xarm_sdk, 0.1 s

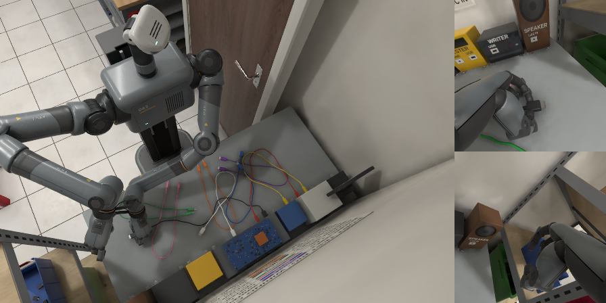R 447 -397 289, 11 -30 -95, 69 -66 29, 16, tips 17 24 108, 26 69 109, 6 44 75, -13 40 67. L 417 -333 6, -5 -38 -92, -99 -9 9, 5, tips 16 -31 108, 25 -60 110, 6 -44 66, -13 -41 58. Base. Camera 674 -149 1342, -26 25 -93, 53 84 7
right.set_servo_cartesian([447.3, -397.2, 289.2, 163.1, 7.6, 43.9])
right.set_gripper_position(141)
right.move_thumb(17.4, 23.9, 107.6)
right.move_index(26.0, 69.1, 109.4)
right.move_middle(5.6, 43.6, 74.7)
right.move_ring(-13.1, 39.9, 66.8)
left.set_servo_cartesian([417.0, -332.8, 5.5, 174.4, -21.8, -82.7])
left.set_gripper_position(47)
left.move_thumb(16.0, -30.5, 107.5)
left.move_index(25.1, -60.4, 109.7)
left.move_middle(5.6, -44.4, 65.9)
left.move_ring(-13.4, -41.3, 58.1)
base.move(0.0, 0.0, 0.0)

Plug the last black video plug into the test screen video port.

right.set_servo_cartesian([446.5, -396.8, 310.8, 163.1, 7.6, 43.9])
right.move_index(26.4, 69.1, 109.4)
right.move_ring(-13.3, 39.9, 66.2)
left.set_servo_cartesian([416.1, -332.8, 27.3, 174.4, -21.8, -82.8])
left.set_gripper_position(0)
left.move_thumb(21.7, -56.4, 92.6)
left.move_index(23.2, -34.4, 89.2)
left.move_middle(5.6, -44.3, 64.9)
left.move_ring(-13.3, -41.5, 57.5)
